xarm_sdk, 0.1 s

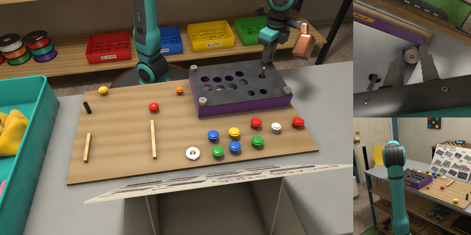R 557 282 87, -1 0 -100, -26 97 1, 24. Camera 1074 -308 610, -61 25 -75, 45 89 -6
arm.set_servo_cartesian([556.8, 281.9, 87.1, 179.7, -0.5, -164.9])
arm.set_gripper_position(184)

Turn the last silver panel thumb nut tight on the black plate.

arm.set_servo_cartesian([558.3, 281.6, 86.7, 180.0, 0.2, -202.4])
arm.set_gripper_position(103)
